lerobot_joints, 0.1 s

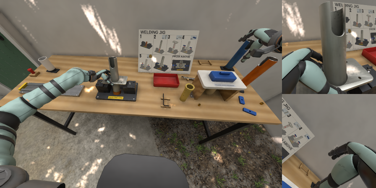R joints 42 65 3 115 70 -96 61, 559 -376 1146, 46 -12 -88, 88 -5 47, 79, tips 13 -7 104, 17 85 106, 3 85 105. L joints 42 64 -37 95 98 -39 50, 573 216 926, 1 -74 -67, -100 -2 0, 48, tips 12 2 105, 12 -79 106, 5 -38 53. Torso joints 236. Base. Head 5 45. Camera 143 7 1353, 61 6 -79, 8 -100 -1
{"right_j1.pos": 41.6, "right_j2.pos": 65.3, "right_j3.pos": 2.7, "right_j4.pos": 115.5, "right_j5.pos": 70.1, "right_j6.pos": -96.5, "right_j7.pos": 61.1, "right_grip.pos": 98, "right_thumb_x.pos": 12.6, "right_thumb_y.pos": -6.7, "right_thumb_z.pos": 104.4, "right_index_x.pos": 17.4, "right_index_y.pos": 85.0, "right_index_z.pos": 105.6, "right_middle_x.pos": 3.4, "right_middle_y.pos": 85.3, "right_middle_z.pos": 105.3, "left_j1.pos": 41.5, "left_j2.pos": 63.9, "left_j3.pos": -36.8, "left_j4.pos": 95.2, "left_j5.pos": 98.1, "left_j6.pos": -38.7, "left_j7.pos": 50.2, "left_grip.pos": 60, "left_thumb_x.pos": 12.3, "left_thumb_y.pos": 2.1, "left_thumb_z.pos": 104.7, "left_index_x.pos": 12.4, "left_index_y.pos": -79.4, "left_index_z.pos": 105.6, "left_middle_x.pos": 5.3, "left_middle_y.pos": -37.6, "left_middle_z.pos": 52.6, "t1.pos": 235.6, "forward.pos": 0.0, "left.pos": 0.0, "turn_left.pos": 0.0, "pan.pos": 4.6, "tilt.pos": 44.7}

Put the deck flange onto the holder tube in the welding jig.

{"right_j1.pos": 41.5, "right_j2.pos": 65.3, "right_j3.pos": 2.7, "right_j4.pos": 115.5, "right_j5.pos": 70.0, "right_j6.pos": -96.5, "right_j7.pos": 61.1, "right_grip.pos": 99, "right_thumb_x.pos": 12.7, "right_thumb_y.pos": -6.7, "right_thumb_z.pos": 104.6, "right_index_x.pos": 17.4, "right_index_y.pos": 84.6, "right_index_z.pos": 105.6, "right_middle_x.pos": 3.4, "right_middle_y.pos": 85.5, "right_middle_z.pos": 105.3, "left_j1.pos": 39.6, "left_j2.pos": 63.3, "left_j3.pos": -36.7, "left_j4.pos": 95.5, "left_j5.pos": 96.7, "left_j6.pos": -36.9, "left_j7.pos": 48.8, "left_grip.pos": 41, "left_thumb_x.pos": 13.2, "left_thumb_y.pos": -12.1, "left_thumb_z.pos": 105.8, "left_index_x.pos": 13.1, "left_index_y.pos": -65.7, "left_index_z.pos": 106.7, "left_middle_x.pos": 5.3, "left_middle_y.pos": -37.6, "left_middle_z.pos": 52.6, "t1.pos": 235.7, "forward.pos": 0.0, "left.pos": 0.0, "turn_left.pos": 0.0, "pan.pos": 4.5, "tilt.pos": 44.8}
